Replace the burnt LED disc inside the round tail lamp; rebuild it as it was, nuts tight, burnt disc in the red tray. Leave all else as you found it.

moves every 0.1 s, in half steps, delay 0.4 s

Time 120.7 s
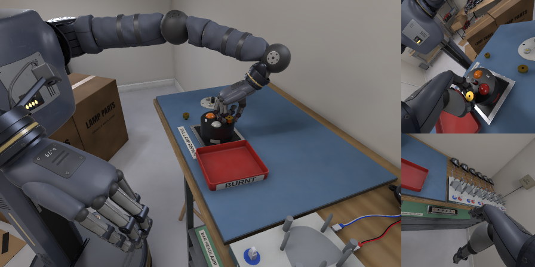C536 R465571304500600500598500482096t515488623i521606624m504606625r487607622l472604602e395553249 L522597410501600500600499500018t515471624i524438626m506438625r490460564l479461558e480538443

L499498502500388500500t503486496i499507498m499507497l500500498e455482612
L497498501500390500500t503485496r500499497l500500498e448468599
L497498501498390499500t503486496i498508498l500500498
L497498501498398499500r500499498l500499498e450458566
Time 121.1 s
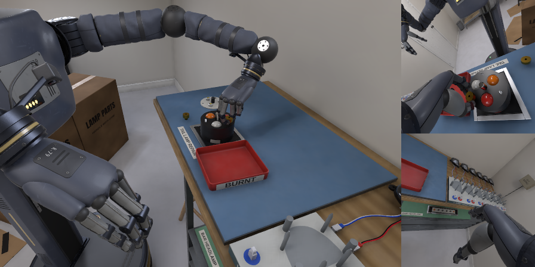C536 R465571304500600500598500482096t515488623i521606624m504606625r487607622l472604602e395553249 L522597411500600501571499571017t514470624i524438625m506438625r490460561l479460555e477537462

L498498499498408499500t504485495i498509497m500508497r500499498
L498498499498420499500e471434512
L496498498499438497500
L496498498501452498500r500499499l500499499
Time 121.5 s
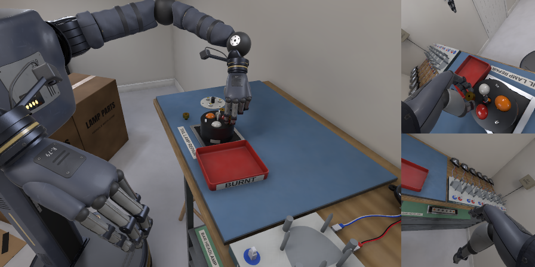C536 R465571304500600500598500482096t515488623i521606624m504606625r487607622l472604602e395553249 L522597411500600501497499600017t514470624i524438625m505438625r490459558l479460552e467532483

L498498499502456501500
L498498499502454501500e495440461
L498498499500454500500e498462474
L496500498500454500500e499480484
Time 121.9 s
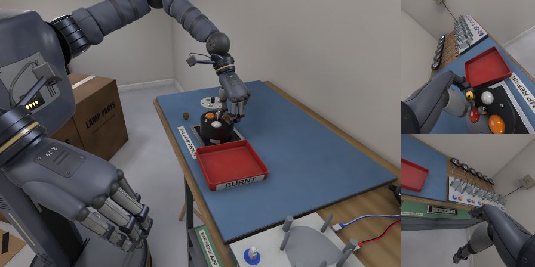C536 R465571304500600500598500482096t515488623i521606624m504606625r487607622l472604602e395554249 L521597411500600500447500585016t514470624i524439625m506438625r490458556l478459551e461520487

L498500499502452501500e505496491
L498500499503452499500e507512499
L498500499501448498500e513528505
L499500497500426500500e525546500
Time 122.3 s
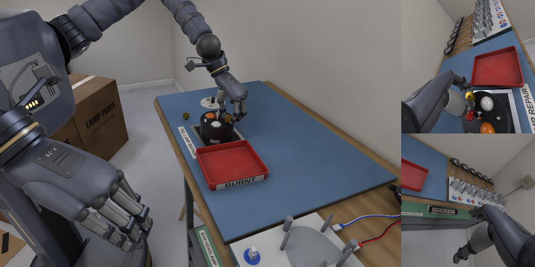C536 R465571304500600500598500482096t515488623i521606624m504606625r487607622l472604602e395553249 L521597411499600500422500562016t514470624i524439625m506438625r490457556l478458550e460508481

L499498497502402501500e540554476
L499498497502392501500
L499500497503390499500
L499498497503388499500
